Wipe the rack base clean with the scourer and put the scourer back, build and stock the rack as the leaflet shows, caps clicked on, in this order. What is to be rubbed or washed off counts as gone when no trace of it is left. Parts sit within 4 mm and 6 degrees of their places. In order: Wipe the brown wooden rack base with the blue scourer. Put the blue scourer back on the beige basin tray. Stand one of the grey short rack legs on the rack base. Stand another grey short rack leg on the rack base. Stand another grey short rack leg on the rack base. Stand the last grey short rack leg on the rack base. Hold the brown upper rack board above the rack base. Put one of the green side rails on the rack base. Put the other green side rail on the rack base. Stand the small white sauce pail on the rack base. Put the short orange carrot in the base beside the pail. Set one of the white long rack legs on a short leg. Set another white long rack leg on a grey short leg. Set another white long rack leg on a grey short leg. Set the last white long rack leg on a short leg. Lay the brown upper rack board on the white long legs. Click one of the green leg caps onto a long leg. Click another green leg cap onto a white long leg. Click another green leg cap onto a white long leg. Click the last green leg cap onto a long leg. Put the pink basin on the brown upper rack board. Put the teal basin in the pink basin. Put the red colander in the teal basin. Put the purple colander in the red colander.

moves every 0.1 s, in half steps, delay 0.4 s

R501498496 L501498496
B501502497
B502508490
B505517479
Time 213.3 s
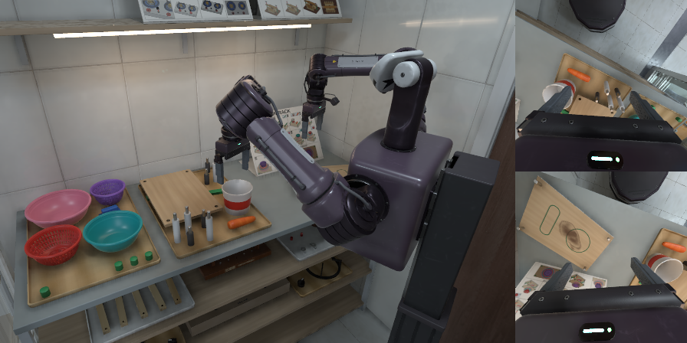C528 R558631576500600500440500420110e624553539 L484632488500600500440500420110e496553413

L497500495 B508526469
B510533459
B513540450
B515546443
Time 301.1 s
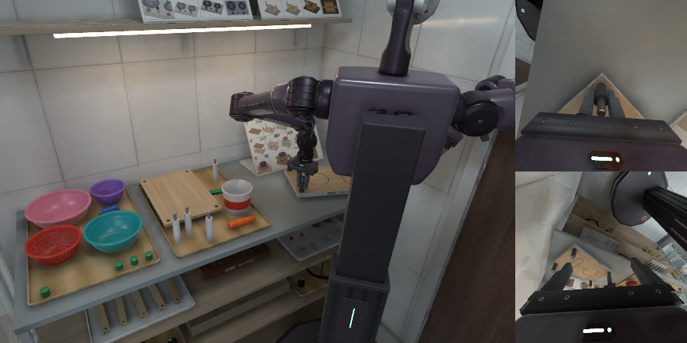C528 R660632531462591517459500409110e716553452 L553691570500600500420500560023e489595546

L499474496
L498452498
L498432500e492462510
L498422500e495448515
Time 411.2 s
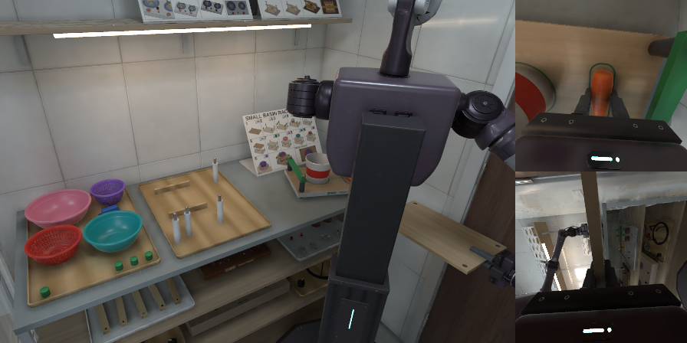C528 R687693475449505586502600496012e687606415 L609694609500600500598500518033e566590557

hold
L495492497
R498490498511500504500 L493468497
R496488499514500507500 L491438496500500500490
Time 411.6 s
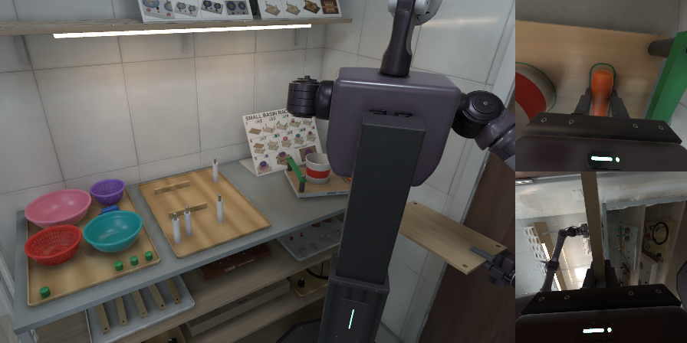C528 R687693475449505586502600496012e687606414 L609694609500600499598500518045e566590557

R496490501511500506500 L476414495
L462404494500498500500
L452404494
R496494499505500503500 L447414493498498500500
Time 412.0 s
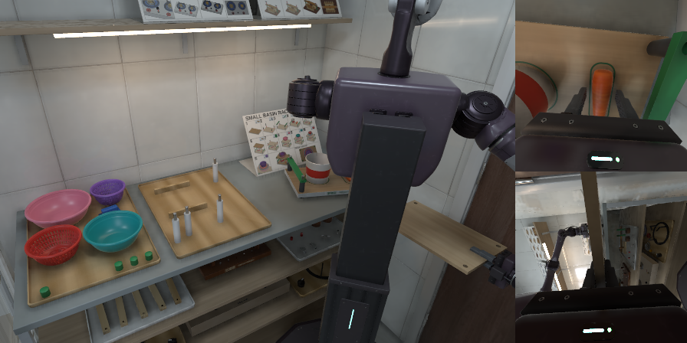C528 R687693475449502586501600499012e686608415 L609690609500600500598500518054e561584561

L445438494498498500500
L441466494498496500500
L423484492
L402490493500496500500e413482497
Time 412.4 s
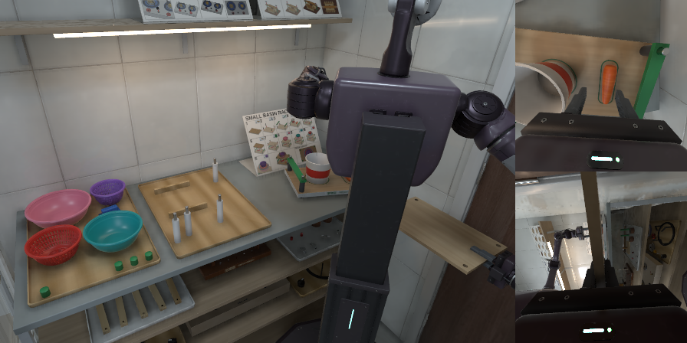C528 R687692475449500586500600500012e686608415 L601670608500600500598500519044e544570566

L390494493500496498500e406486490
L388496492500496498500e408490483
L389498490500496500500e420490479
L392500491500496502500
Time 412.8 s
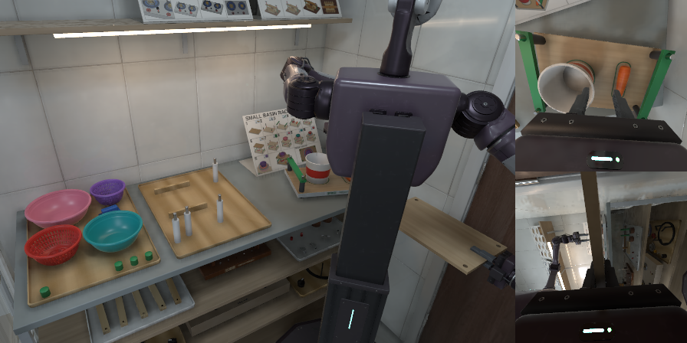C528 R687693475449500586500600500012e686608415 L586662607500600500598500522044e527565567

L392500493500496500500
L392500493500494500500
L390502492500494500500
L387504490498496500500
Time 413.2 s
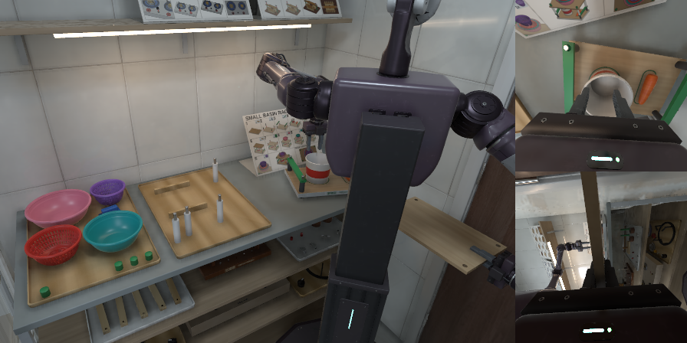C528 R686692475449500586500600500012e686609415 L562662605501600500597499525044e507563561

L390504492498496500500
L392506493500496500500
L390508492500496500500e452500457
L390508492500494500500
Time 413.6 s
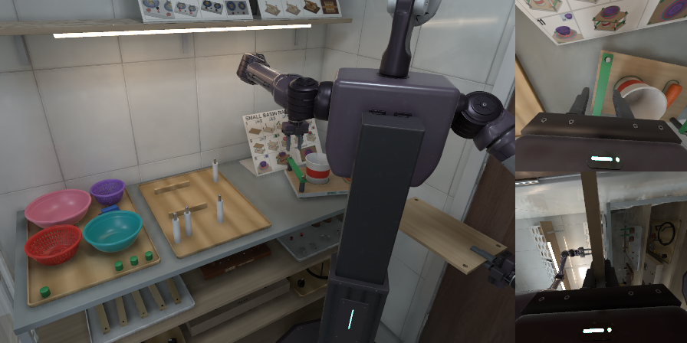C528 R687692475449500586500600500012e686608415 L538663604501600500596499528044e490563552

L392506493
L392508491500496502500
L392508491500494502500
L392508491
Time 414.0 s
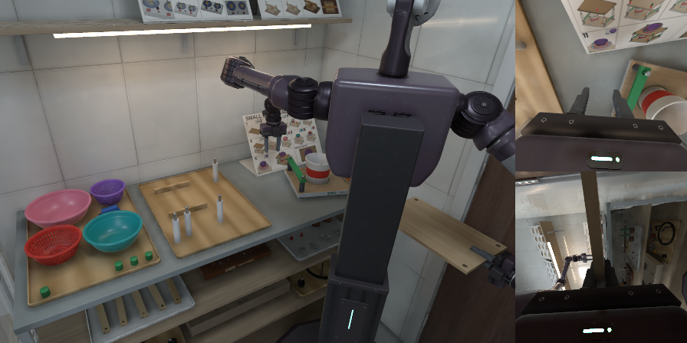C528 R686692475449500586500600500012e686608415 L514664602501600500595499531044e479564542

L394508493500496500500
L392506493500494500500
L392506493
L396506492502496502500
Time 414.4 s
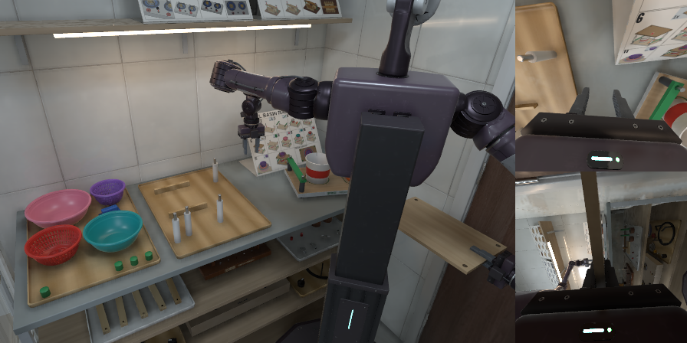C528 R686692475449500586500600500012e686608415 L490666600500600500594500535044e473566534

L414506492502496502500
L437504493500496500500
L466502495
L489498498
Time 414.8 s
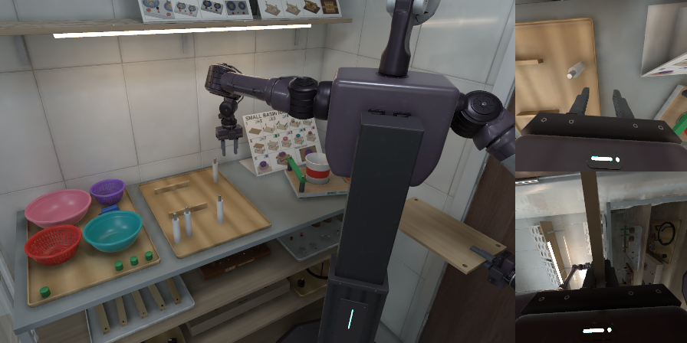C528 R686692475449500586500600500012e686608415 L466668599501600500593500538044e471568531

hold
hold
hold
hold
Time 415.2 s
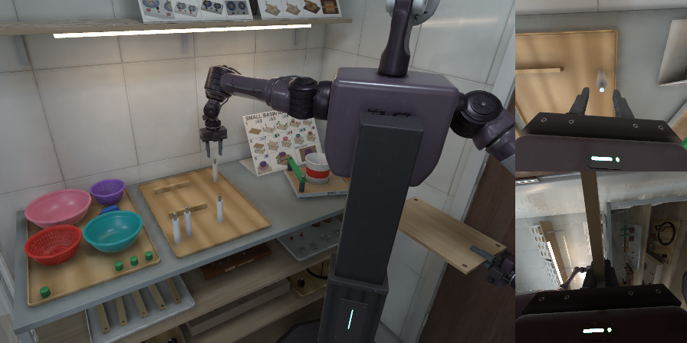C528 R686692475449500586500600500012e686608415 L455669598501600500592499540044e471569532

L502500498
L504500499
hold
hold
hold
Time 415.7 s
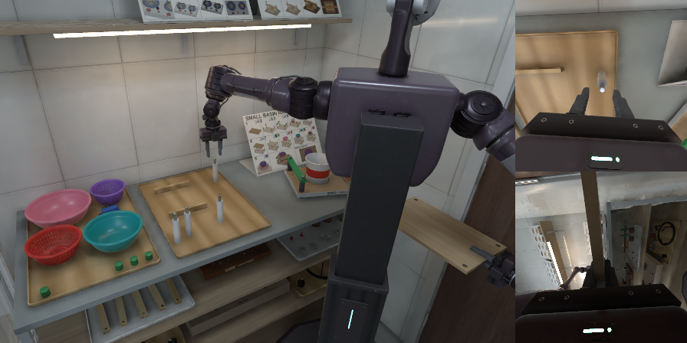C528 R686692475449500586500600500012e686608415 L455669598500600500592500540044e471569532

L502524498
L502550498500502502500
L500560498
L500558498
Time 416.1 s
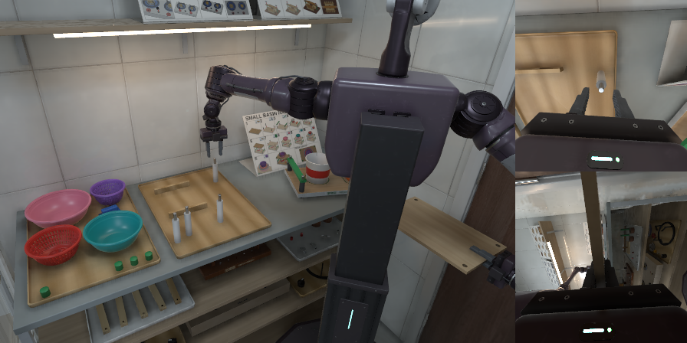C528 R686692475449500586500600500012e686608415 L455669598500600500592500540044e471569532

L500546498
L500532498502500500460
L500516498502500500460
L502504498500500500460
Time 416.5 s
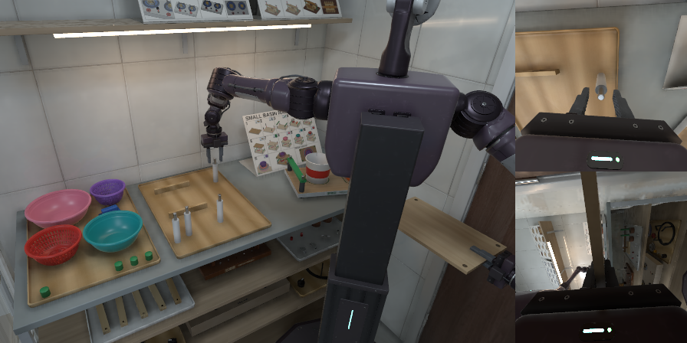C528 R686692475449500586500600500012e686608415 L456680598500600500592500539044e474573536

L502500498500500500460
L500500498500500500473
hold
hold
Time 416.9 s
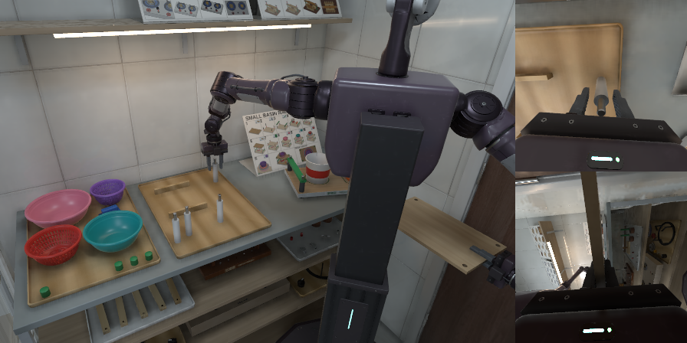C528 R686692475449500586500600500012e686608415 L456686598500600500592500539034e476575538

hold
hold
L502470498
L508442498
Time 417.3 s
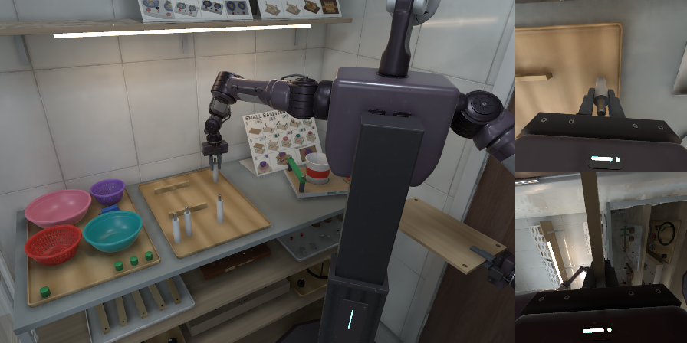C528 R686692475449500586500600500012e686608415 L456686598500600500592500539023e476575538

L536440504
L566452512
L590460519
L601466521
L605470520
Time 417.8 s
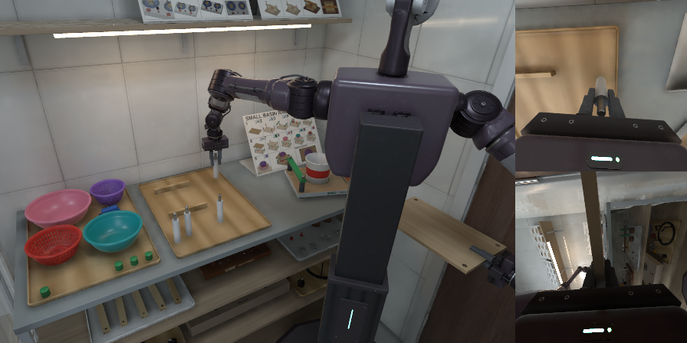C528 R686692475449500586500600500012e686608415 L459677599500600500592500539023e473571534

L605470520
L603470520
L603470520
L603470520
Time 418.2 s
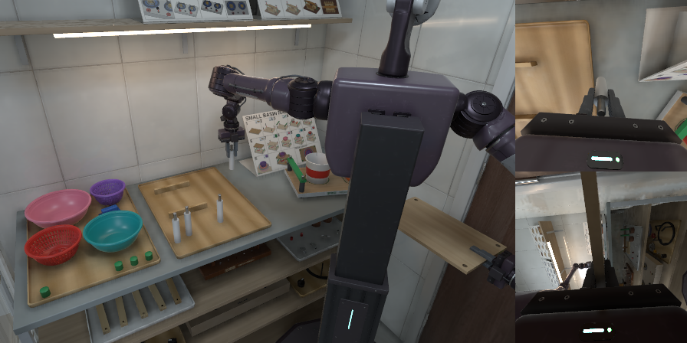C528 R686692475449500586500600500012e686608415 L480670604500600500592500539023e475569537

L603470520
L602470518
L601470521e550486542
L601470521e561480544
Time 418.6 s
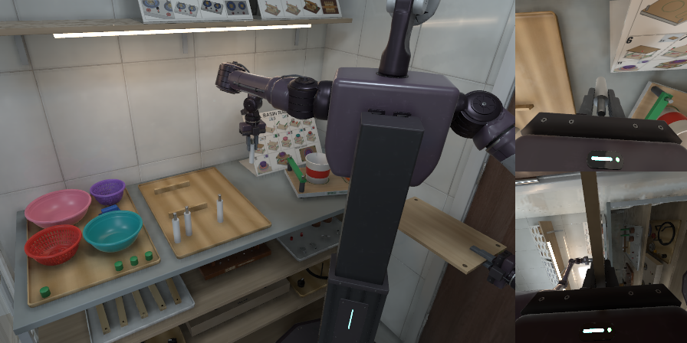C528 R686692475449500586500600500012e686608415 L503663609500600500592500539023e481568544

L601470521e567474543
L592472519e565478537
L577480516
R498494498 L549504508
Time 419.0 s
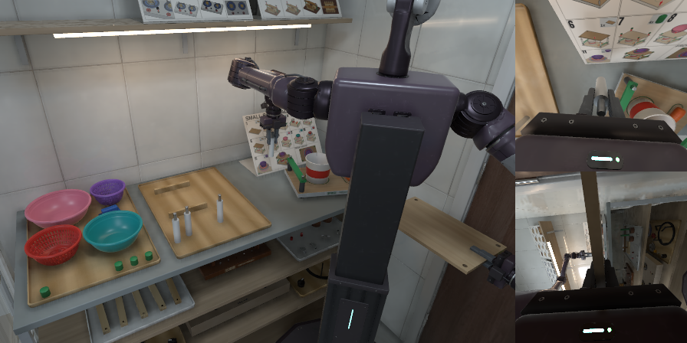C528 R686692475449500586500600500012e686608415 L526657614500600500592500539023e492565553

L521524504
L502522500
hold
hold
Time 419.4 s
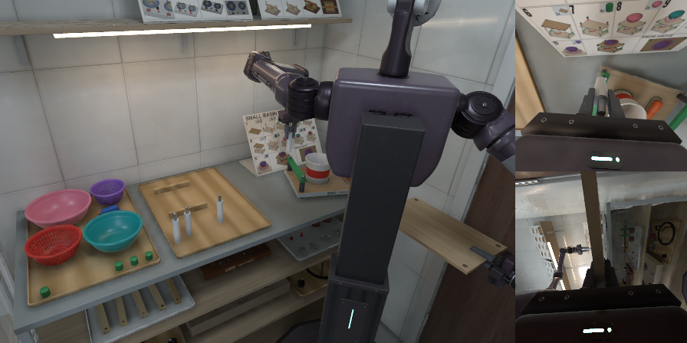C528 R687693475449500586500600500012e686608415 L543654618499600500592501539023e504562560

hold
L500498498
hold
L498502498
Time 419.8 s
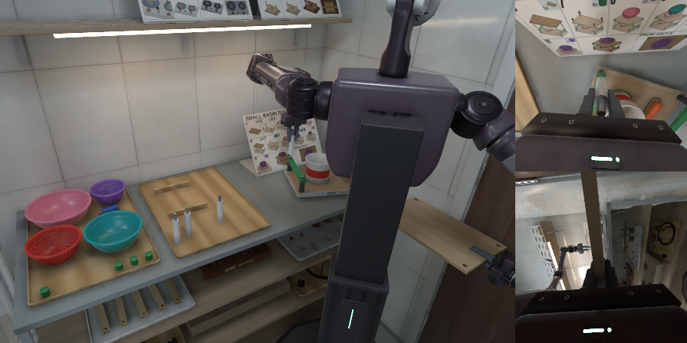C528 R686692475449500586500600500012e686608415 L544657618500600500592500539023e504564560

L495506497
L497508497
L497510497
L498510498
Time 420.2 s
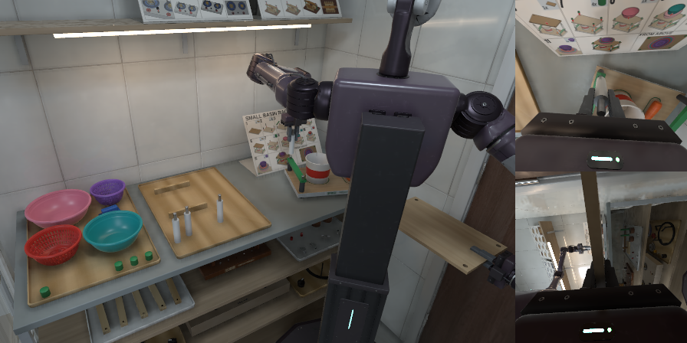C528 R687692475449500586500600500012e686608415 L544657619500600500592500539023e505564560

L498510498
L498510498502500498500
L498510498
L498508498
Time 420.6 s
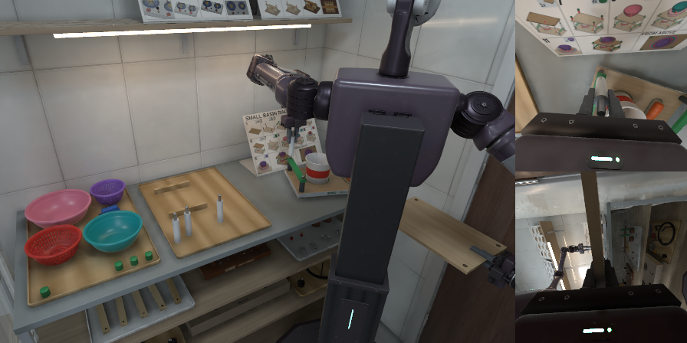C528 R687692475449500586500600500012e686608415 L544660618500600500592500539023e505565561

L500508498
L500510498
L498510498
L498510498
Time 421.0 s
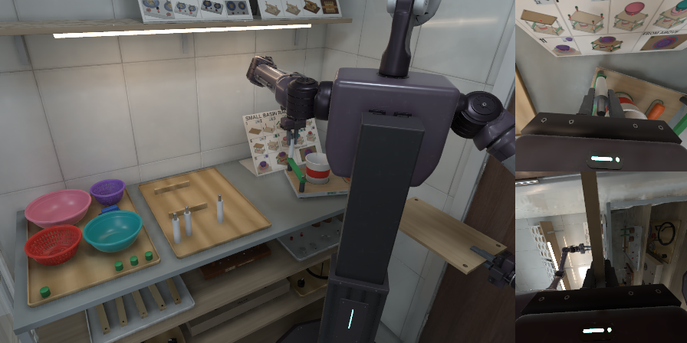C528 R686692475449500586500600500012e686608415 L544662618501600500592499539023e505566561

L497506497
hold
hold
L498504498500500500521
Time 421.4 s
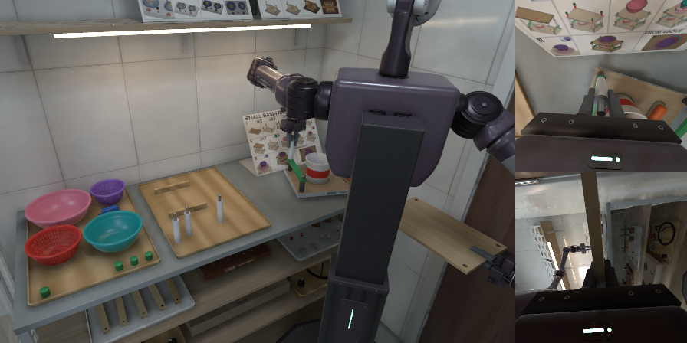C528 R687692475449500586500600500012e686608415 L544664618501600500592499539023e505567561

hold
hold
hold
hold
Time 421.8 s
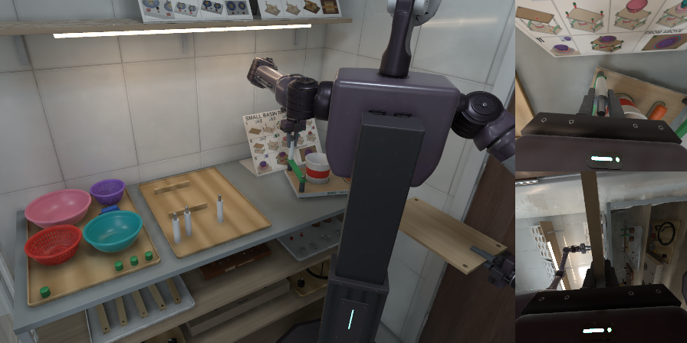C528 R687692475449500586500600500012e686608415 L544664618500600500592500539023e505567561

L497492497
L497468497
L497444497
L492436492
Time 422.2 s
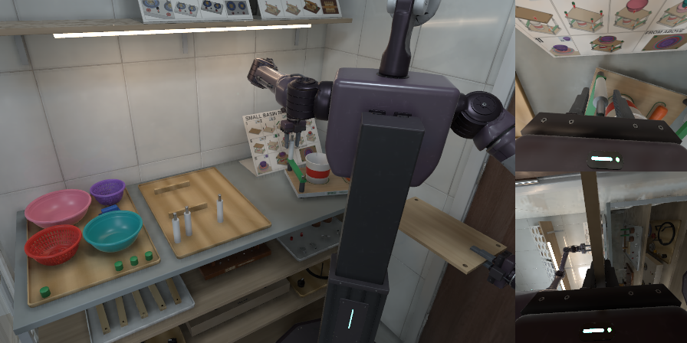C528 R687692475449500586500600500012e686608415 L544665618500600500592500539044e505567561

L486440485e485460489
L480448476498502500500e481460486
L472458467e467474479
L461478453500504500500e452486470
